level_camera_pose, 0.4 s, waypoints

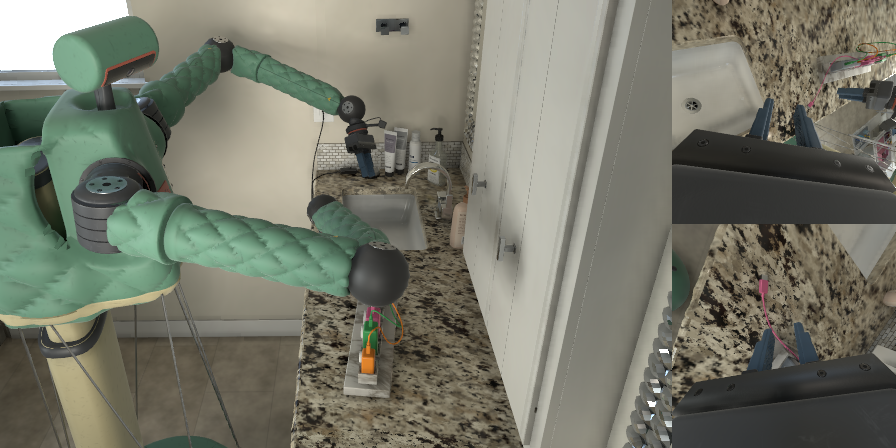R 7 954 1451, 26 91 32, 65 -41 64, 29. L 83 825 1739, 23 80 -55, -52 -37 -77, 30. Base. Camera 1074, -1 50 87, 100 2 0
R502738613526591532565459564029 L521706685523580445448463423030 B500500500

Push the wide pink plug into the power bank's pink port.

R499743618497591542585480549029 L521706685523580445448462423030 B500499500
